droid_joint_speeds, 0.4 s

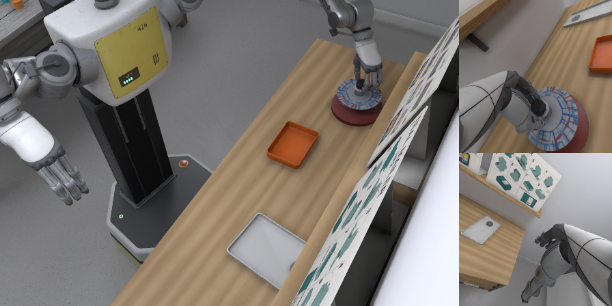R joints 59 116 -29 110 -71 77 -157, 443 -409 496, 0 0 -100, 100 0 0, 104, tips 9 -10 133, 25 112 135, 7 113 135, -11 113 131. L joints 37 94 -56 103 100 -32 -13, 576 545 122, 0 1 -100, -89 45 1, 39, tips 14 -23 134, 25 -78 135, 7 -78 135, -11 -79 131. Torso joints 729. Base. Camera 1070 -522 1187, -46 41 -78, 73 68 -7

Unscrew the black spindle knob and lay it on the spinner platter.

[0.00, 0.00, 0.00, 0.00, 0.00, -0.01, 0.00, 0.00, 0.000, 0.000, 0.000, 0.000, 0.000, 0.000, 0.000, 0.000, 0.000, 0.000, 0.000, 0.000, 0.08, -0.50, 0.52, -0.90, 0.81, -1.45, -2.20, 0.62, 0.000, 0.000, 0.000, 0.000, 0.000, 0.000, 0.000, 0.000, 0.000, 0.000, 0.000, 0.000, 0.001, 0.000, 0.000, 0.000]
